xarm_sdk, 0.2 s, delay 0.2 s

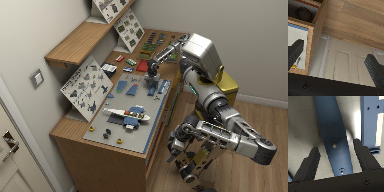R 205 -446 39, 0 0 -100, -85 53 0, 60. L 359 282 271, 29 -17 -94, 50 86 0, 110. Base. Camera 651 894 1228, -20 -71 -67, -95 30 -3
right.set_servo_cartesian([205.0, -445.9, 39.1, -180.0, -0.1, -122.0])
right.set_gripper_position(465)
left.set_servo_cartesian([359.1, 281.5, 271.4, -180.0, 19.8, 149.8])
left.set_gripper_position(850)
base.move(0.0, 0.0, 0.0)

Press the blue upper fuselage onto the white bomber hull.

right.set_servo_cartesian([204.7, -445.9, 23.3, -179.9, -0.1, -122.1])
left.set_servo_cartesian([359.2, 281.5, 271.3, -180.0, 19.8, 149.8])
